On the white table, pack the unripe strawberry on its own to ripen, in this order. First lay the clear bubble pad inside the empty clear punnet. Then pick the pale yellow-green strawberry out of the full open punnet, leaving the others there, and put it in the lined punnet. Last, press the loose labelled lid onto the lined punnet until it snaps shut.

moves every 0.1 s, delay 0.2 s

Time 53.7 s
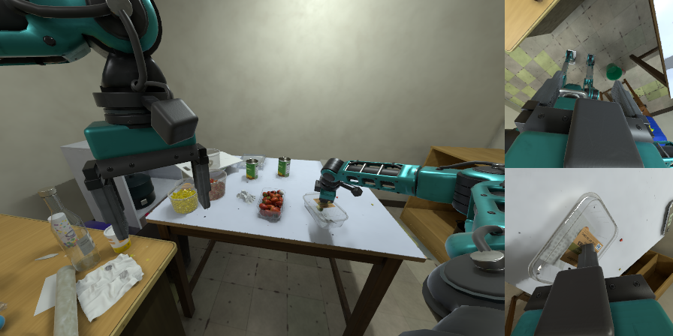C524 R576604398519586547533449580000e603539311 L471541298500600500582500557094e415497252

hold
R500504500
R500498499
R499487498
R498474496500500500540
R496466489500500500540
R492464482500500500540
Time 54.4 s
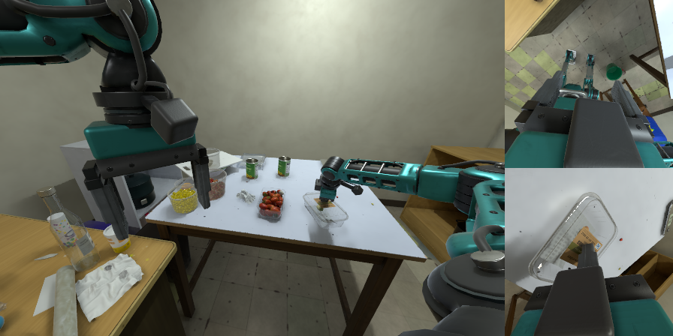C525 R576603396519587546533450580000e603540310 L470542299500600500583500556094e414499252

R490463477500500500540
R490465475500500500540
R492474480500500500540
R495484488500500500540
R497492494499500501540
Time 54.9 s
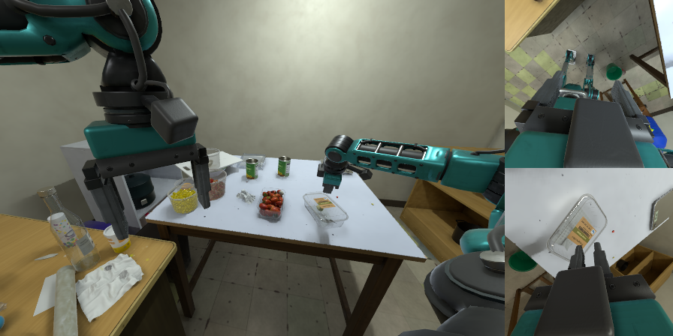C525 R571582385520586547533449580030e608532303 L470542298500600500583500556094e414499252

R500498498499501500540
R500500500500500500537
hold
R500500500500500500500
hold
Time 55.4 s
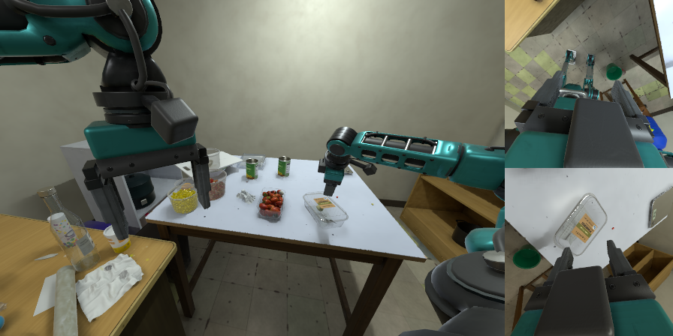C525 R570579383519587546533450580075e609531303 L470542299500600500583500556094e414499252

hold
hold
hold
hold
hold
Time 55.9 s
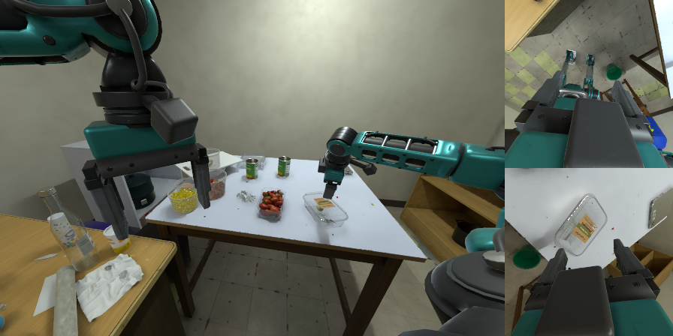C525 R570579383519587546533450580090e609531303 L470542298500600500583500556094e414499252

hold
hold
hold
hold
hold
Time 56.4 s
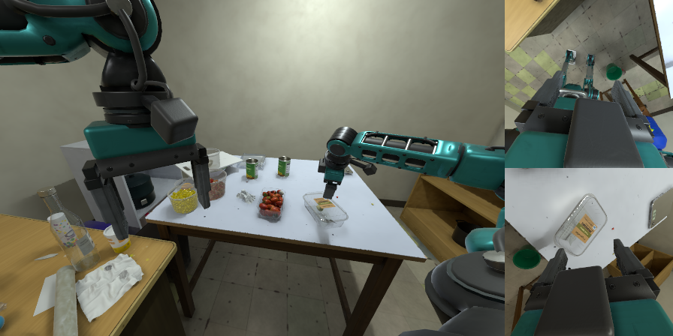C525 R570579383519587546533450580090e609531303 L470542299500600500583500556094e414499252

done
